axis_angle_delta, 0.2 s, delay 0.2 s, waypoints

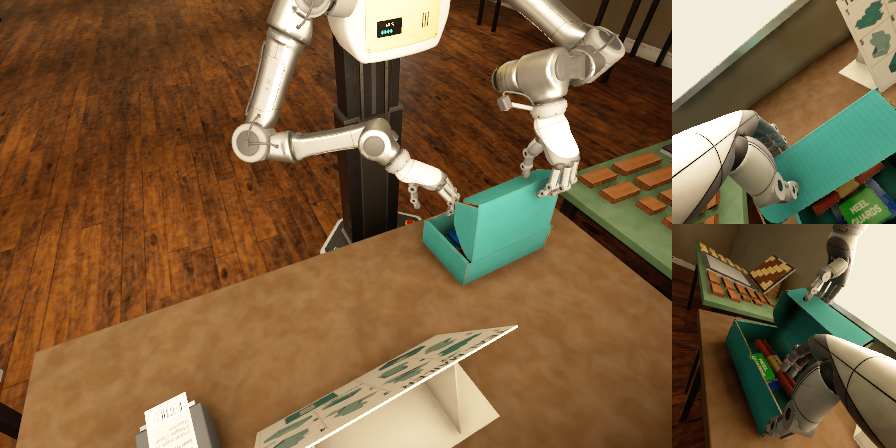R 458 -78 917, 11 18 -98, 71 67 20, 69, tips 12 8 134, 25 94 135, 7 93 136, -12 94 131. L 597 79 1030, -17 -1 -98, -98 -7 17, 40, tips 14 -22 134, 25 -79 135, 6 -79 135, -11 -80 131. Base. Camera 1080 -537 1595, -68 21 -70, 37 93 -8

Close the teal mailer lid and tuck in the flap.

right position: -1.0 -5.0 1.8; rotation: -0.63 -0.09 0.77 3.3; thumb: 0.0 0.0 0.0; index: 0.0 0.0 0.0; middle: 0.0 0.1 0.0; ring: -0.1 0.1 -0.1
left position: -1.6 -0.2 -0.8; rotation: 0.11 -0.99 0.00 5.3; gripper: 3.9; thumb: 0.0 -0.1 0.0; index: 0.0 0.0 0.0; middle: 0.0 0.0 0.0; ring: 0.0 -0.1 0.0
base: 0.0 0.0 0.0
